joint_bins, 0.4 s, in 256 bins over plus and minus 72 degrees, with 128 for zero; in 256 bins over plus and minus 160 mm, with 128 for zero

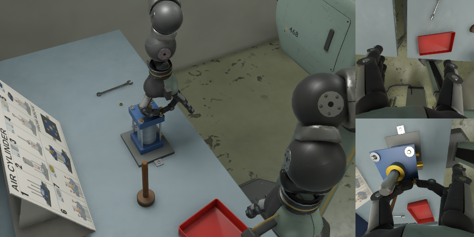R joints 109 31 -112 110 -72 11 -8, 489 -135 155, 0 1 -100, -100 6 0, 5, tips 0 -12 129, 23 84 143, 0 11 131, -23 86 141. L joints -33 139 32 91 -77 39 -147, 536 402 340, 0 0 -100, 0 -100 0, 126, tips 0 76 145, 23 -74 147, 0 -74 147, -23 -74 147. Torso joints 817. Base. Camera 866 606 996, -35 -60 -72, -88 47 4

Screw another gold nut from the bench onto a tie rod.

131 127 124 129 131 130 90 16 128 122 130 128 128 128 128 137 132 128 130 127 128 128 128 128 128 128 128 255 128 128 128 128 128 128 128 128 128 128 128 128 128 128 128 128
